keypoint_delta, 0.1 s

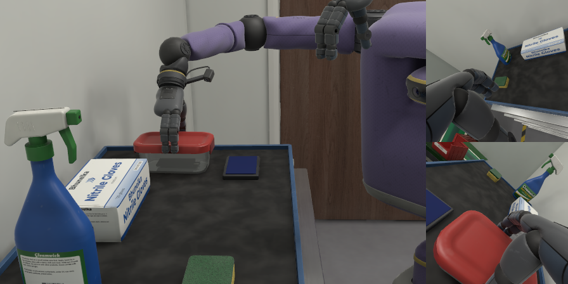R -97 365 1049, 0 100 -4, -17 -4 -98, 83, tips 16 -19 100, 26 97 104, 7 97 104. L 211 143 833, 0 100 0, 78 0 63, 83, tips 17 11 104, 26 -92 107, 7 -92 107. Camera 1391, -2 34 94, 100 5 0

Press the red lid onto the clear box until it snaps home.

R500499500t501497498i500505496m500505496 L500500500500500500500500500
